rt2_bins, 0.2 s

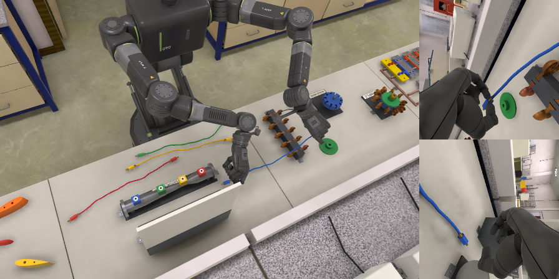R 653 -33 62, 4 -63 -77, 100 2 4, 13, tips 18 27 106, 17 67 107, 6 43 74, -10 40 66, -21 39 60. L 662 364 110, 1 55 -84, -100 1 0, 3, tips 18 -34 106, 19 -58 107, 6 -45 62, -10 -43 55, -22 -42 51. Base. Camera 1003 -374 1120, -43 29 -86, 46 89 7

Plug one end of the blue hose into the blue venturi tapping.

0 127 129 122 128 128 128 223 128 129 128 128 128 128 128 128 128 128 128 128 128 128 128 128 128 128 128 128 128 255 128 128 128 128 128 128 128 128 128 128 128 128 128 128 128 128 128 128
